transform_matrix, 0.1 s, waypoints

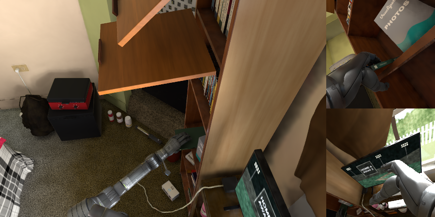R 393 -191 441, 60 66 -45, 75 -66 2, 96, tips 15 -12 123, 21 106 124, 4 106 125, -13 107 122, -28 104 102. L 711 429 -3, 93 10 -36, -36 4 -93, 64, tips 15 -7 124, 21 -85 125, 4 -87 125, -12 -88 122, -27 -90 109. Camera 225 -195 1253, 30 56 -77, 88 -48 -1
right matrix: 0.288 0.749 0.597 0.393 0.352 -0.662 0.661 -0.191 0.891 0.019 -0.454 0.441; gripper: 0.096; thumb: 0.015 -0.012 0.123; index: 0.021 0.106 0.124; middle: 0.004 0.106 0.125; ring: -0.013 0.107 0.122; little: -0.028 0.104 0.102
left matrix: 0.075 -0.363 0.929 0.711 -0.994 0.044 0.097 0.429 -0.076 -0.931 -0.357 -0.003; gripper: 0.064; thumb: 0.015 -0.007 0.124; index: 0.021 -0.085 0.125; middle: 0.004 -0.087 0.125; ring: -0.012 -0.088 0.122; little: -0.027 -0.090 0.109

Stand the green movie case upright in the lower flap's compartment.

right matrix: 0.285 0.750 0.596 0.393 0.351 -0.661 0.664 -0.191 0.892 0.020 -0.452 0.441
left matrix: 0.202 -0.296 0.934 0.710 -0.974 0.037 0.223 0.425 -0.101 -0.954 -0.281 -0.002; gripper: 0.055; thumb: 0.015 -0.012 0.124; index: 0.021 -0.080 0.125; middle: 0.004 -0.082 0.125; ring: -0.012 -0.083 0.122; little: -0.027 -0.085 0.109
